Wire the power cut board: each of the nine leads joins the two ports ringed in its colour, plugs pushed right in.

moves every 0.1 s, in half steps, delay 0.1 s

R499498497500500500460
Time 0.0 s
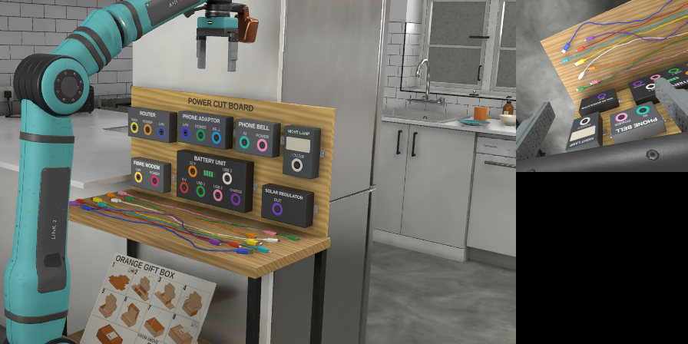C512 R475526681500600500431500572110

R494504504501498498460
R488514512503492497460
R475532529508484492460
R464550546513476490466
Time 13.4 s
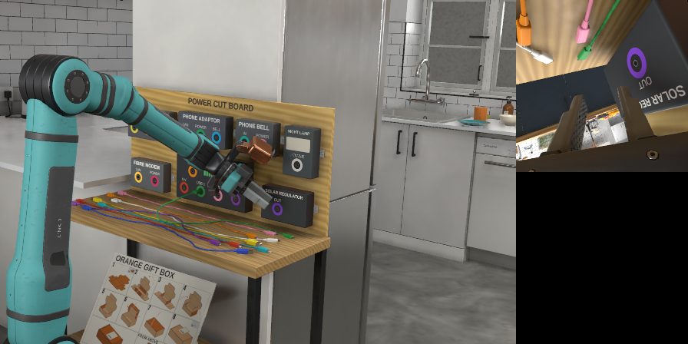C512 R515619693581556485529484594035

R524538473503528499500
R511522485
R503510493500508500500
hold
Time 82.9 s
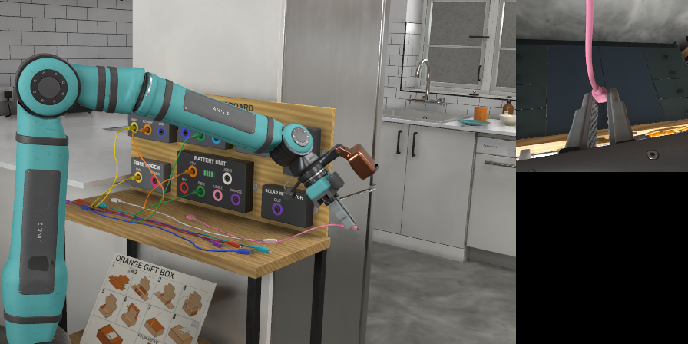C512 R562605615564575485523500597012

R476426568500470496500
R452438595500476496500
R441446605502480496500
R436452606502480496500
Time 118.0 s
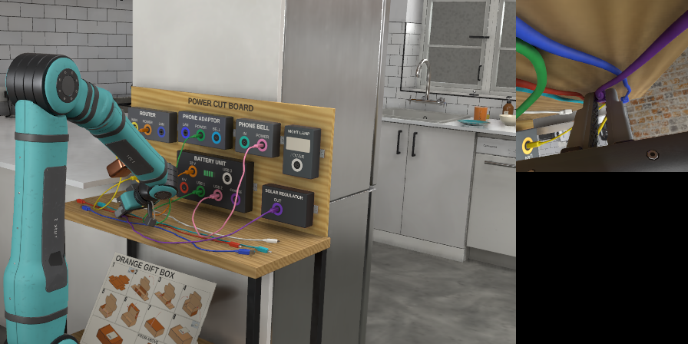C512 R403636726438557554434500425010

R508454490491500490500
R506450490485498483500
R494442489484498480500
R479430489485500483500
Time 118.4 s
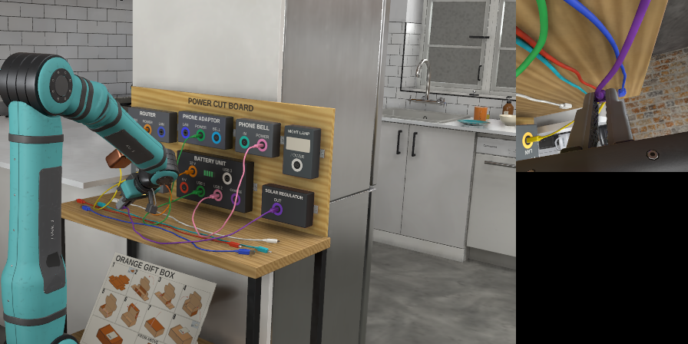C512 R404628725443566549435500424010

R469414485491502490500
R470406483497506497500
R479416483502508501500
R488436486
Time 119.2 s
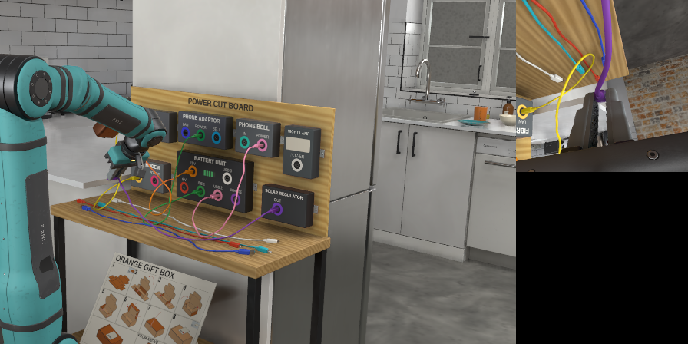C512 R399608721448570549431500428010

R498496484500506500500
R499494465502512501500
R505488437505524504500
R514484419507532505500
R524482410507540505500
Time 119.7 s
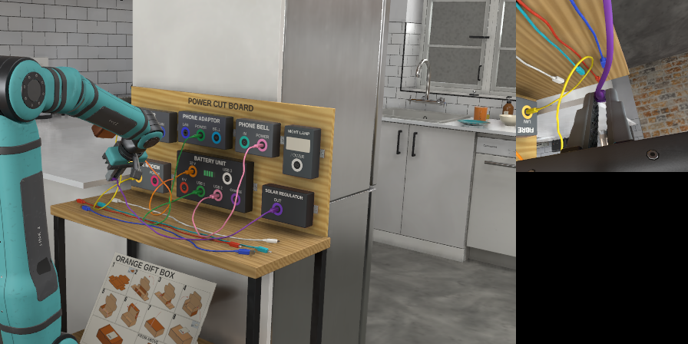C512 R399607714452568555424500435010

R532482414507542503500
R545482428506544502500
R556482443504544502500
R572482467502544501500
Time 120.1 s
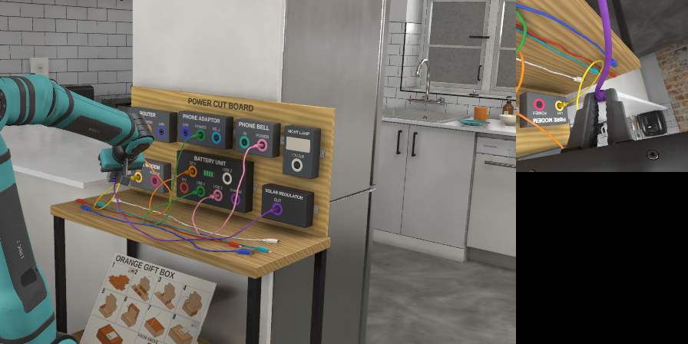C512 R405604701465565568411500454010

R586484486501546498500
R597486501499546497500
R601490512497546497500
R601496518496544498500
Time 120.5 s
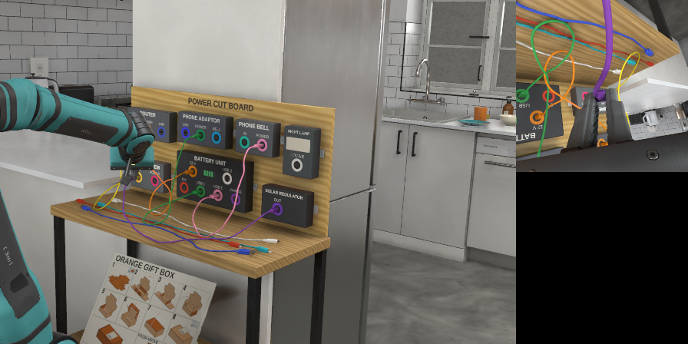C512 R422601697488564576401500484010

R601500523496544498500
R600504524496544498500
R598508526496546498500
R595512527498546499500
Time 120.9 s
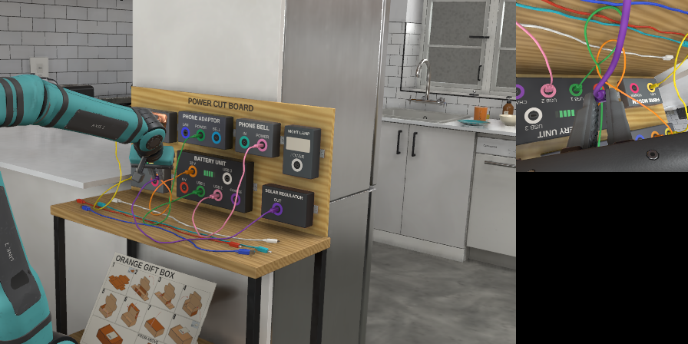C512 R440602700509566574401500512010

R596514529499546497500
R597522532501544498500
R600532535502544496500
R600546542504540495500
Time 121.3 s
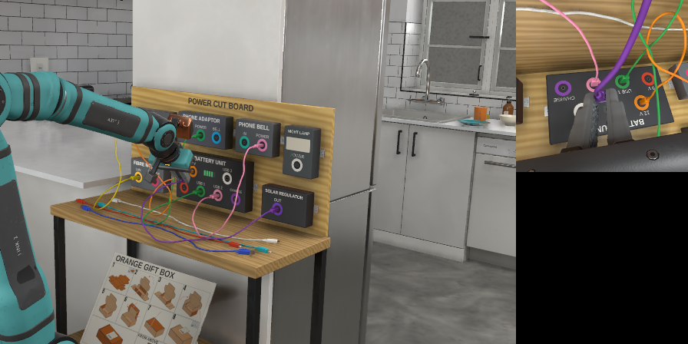C512 R458605706529567568408500540010

R594556546508536492500
R576558542510528491500
R556554536512518492500
R538546529509510493500
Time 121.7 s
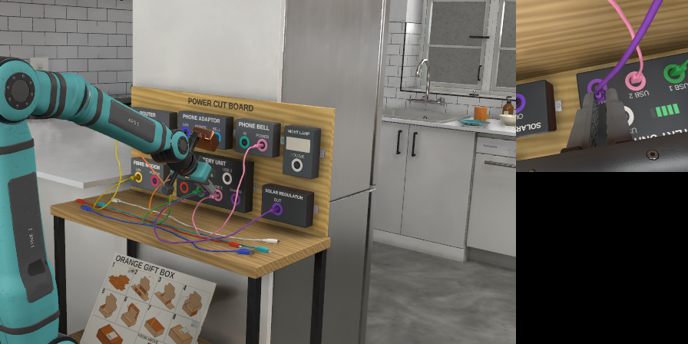C512 R474615713546562563419500558010

R528540522509506495500
R514526512
R507510505503502497500
hold
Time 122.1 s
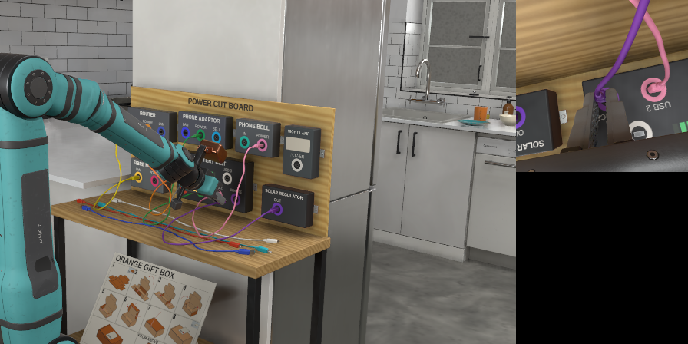C512 R479622717550558564421500561010

hold
R498498499
hold
hold
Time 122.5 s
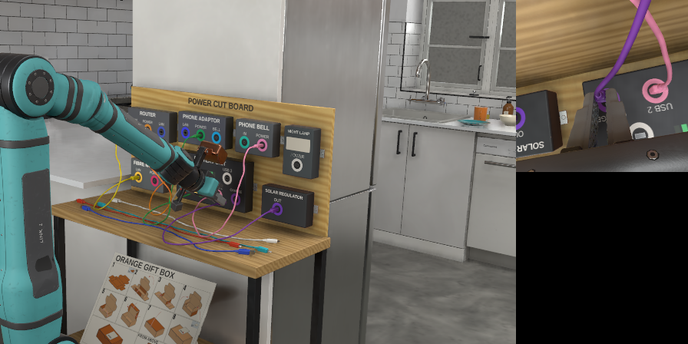C512 R479622717551557564421500562010

R487496505
R473494513
R463492517
R463492517
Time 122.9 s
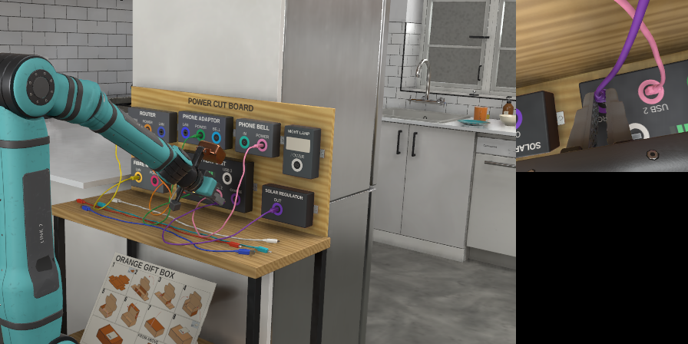C512 R477622718551557564421501562010

R474494511
hold
hold
hold
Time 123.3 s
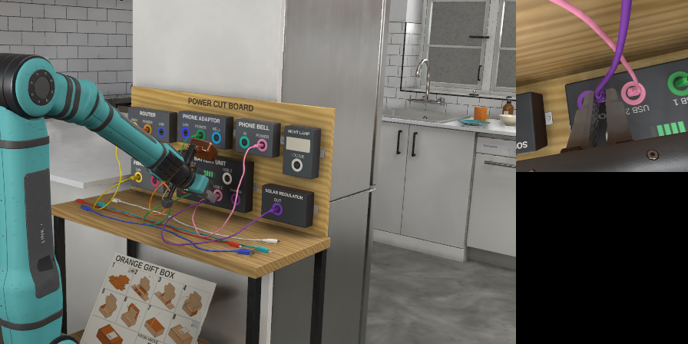C512 R472621721551557564421500562010

R513500499
R529500499503498499500
R548502500505498498500
R555502503506500496500
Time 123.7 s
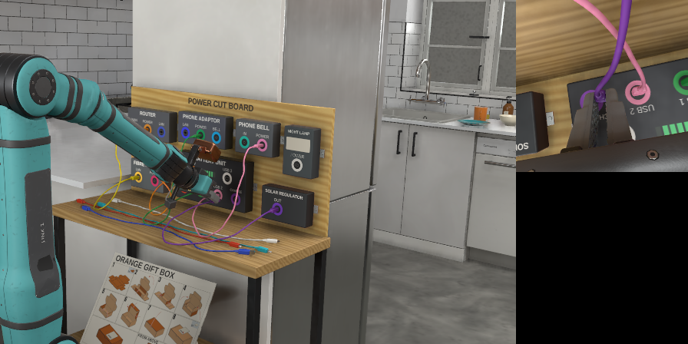C512 R477622721550556566421500561010

R549502512
R537500520
R525496519
R516494518
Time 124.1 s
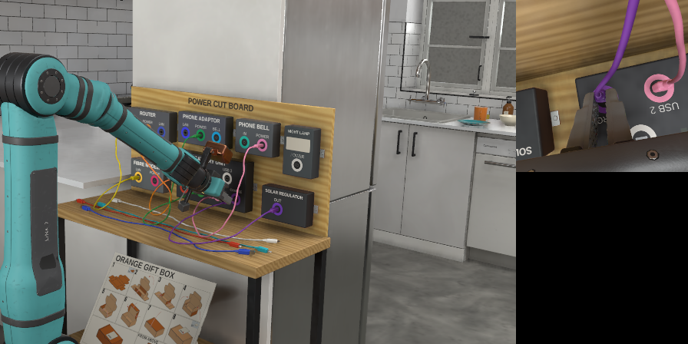C512 R484623724551555566421500561010

R513496516
R513498516
R513500516
R513502516
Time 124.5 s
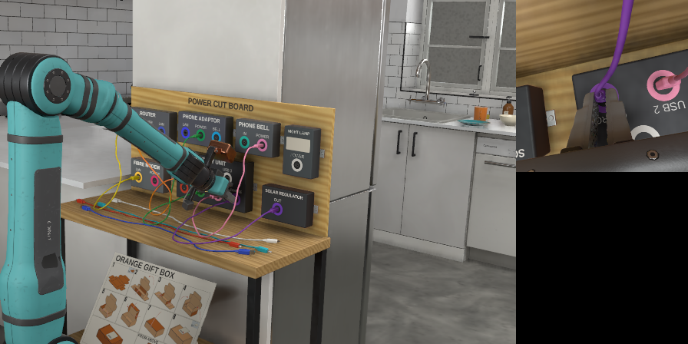C512 R486622727551554566421500561010

R511504511
hold
hold
hold
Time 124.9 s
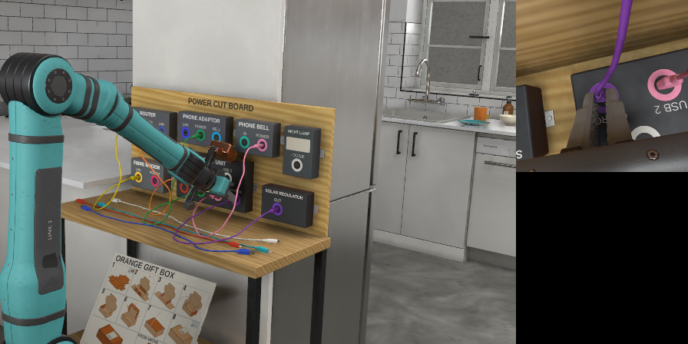C512 R487622727552554566421500561010

R503500503
R501498498500500500514
R499496497
hold
R497496497
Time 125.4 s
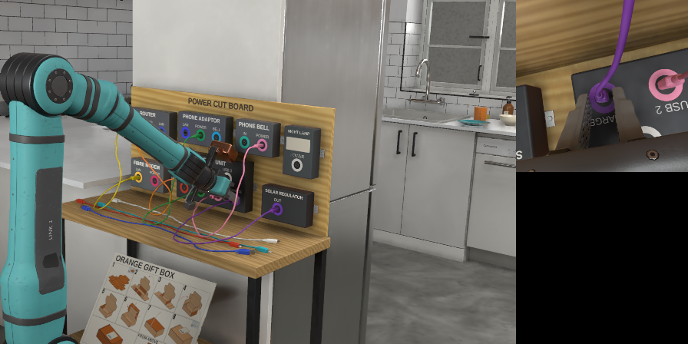C512 R487622727552554566421500561024

R496494494
R490488487
R482476475
R471458460500502500500
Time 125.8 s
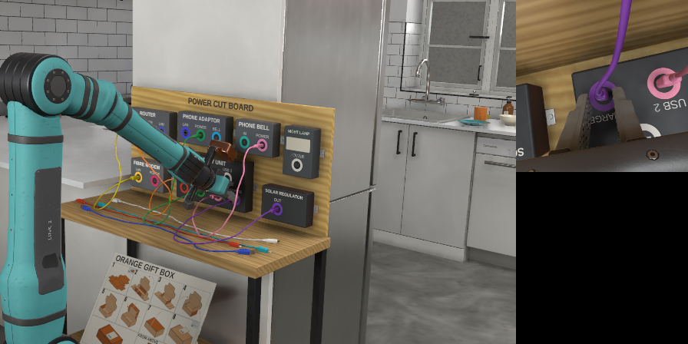C512 R485621725552554566421500561024

R466442447497506501500
R464428435493512506500
R468418426489520511500
R476410418488526514500
